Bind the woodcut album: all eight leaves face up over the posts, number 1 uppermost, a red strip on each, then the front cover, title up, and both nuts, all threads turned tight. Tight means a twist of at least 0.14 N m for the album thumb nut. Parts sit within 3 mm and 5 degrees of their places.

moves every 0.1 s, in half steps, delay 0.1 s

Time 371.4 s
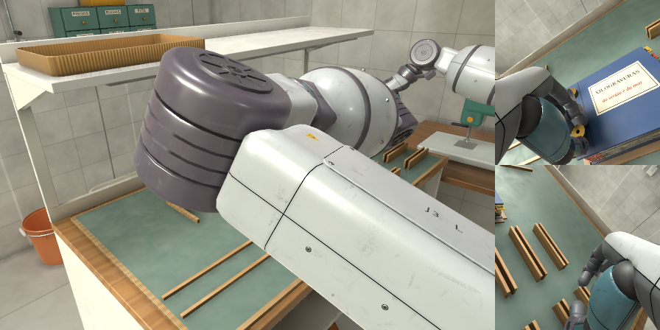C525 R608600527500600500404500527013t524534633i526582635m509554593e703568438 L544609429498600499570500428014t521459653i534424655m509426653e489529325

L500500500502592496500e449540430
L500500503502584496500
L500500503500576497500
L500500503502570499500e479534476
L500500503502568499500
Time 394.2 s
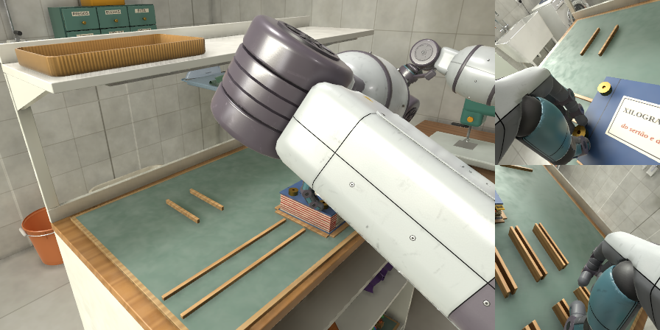C525 R608600527500600500404500527013t524534633i526582635m509554593e703568438 L544609429499600499600501506014t523460653i534424655m509426654e507523343

L500502497500578500500
L499502498502578499500t498486496e429542440
L500502500502578499500
L500502500500576497500
L500502500499576498500e446528435
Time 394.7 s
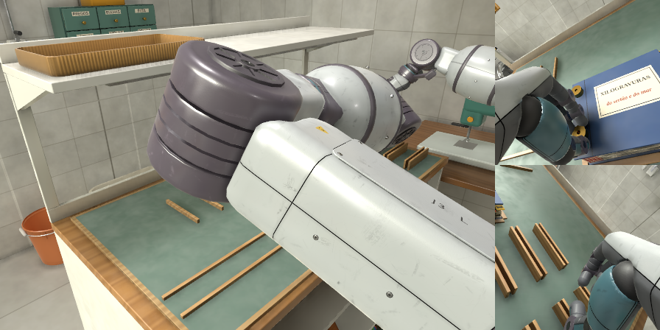C525 R608600527500600500404500527013t524534633i526582635m509554593e703568438 L544609429499600499580501440013t523460653i534425655m509427654e492527328

L500502500500578500500
L500502500502578499500e453528435
L498502501502578499500
L498502501502576499500
L498502501500574497500e471538464
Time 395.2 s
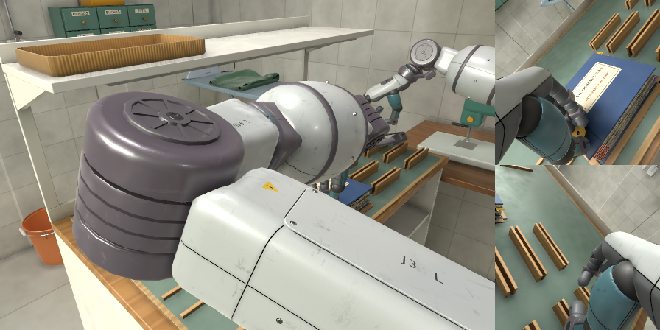C525 R608600527500600500404500527013t524534633i526582635m509554593e703568438 L544609429498600499516500401013t522460653i534425655m509427654e479537311

L498502501500572497500
L498502501502570499500t499484495i499509497m499505498
L500502503502568499500
Re498500501 L498502504500570500500e485592513
L498504504499572498500e491612529
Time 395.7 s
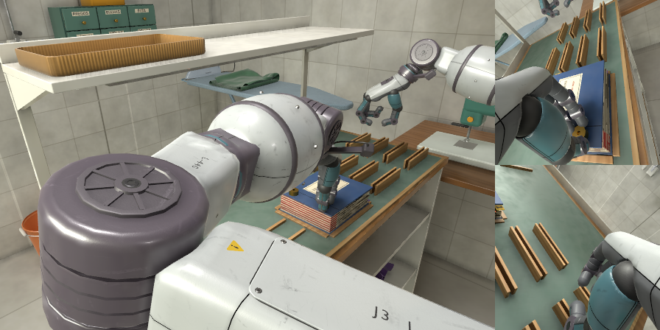C525 R608600527500600500404500527013t524534633i526582635m509554593e703568438 L544609429499600500460500408013t522460653i534426655m508427654e475545308

L497504503499574498500
L498504504499574498500
L500504503499552498500
hold
hold
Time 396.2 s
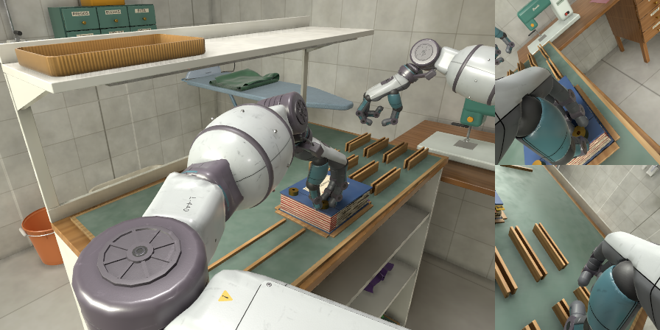C525 R608600527500600500404500527013t524534633i526582635m509554593e703568438 L544609429500600501414500449013t522460653i535426654m508427654e475565316

L500502503498502501500
hold
hold
L500502503500496500500t498487496i498507498m500504499
L501502502500490500500t499494498i499503499m500502499
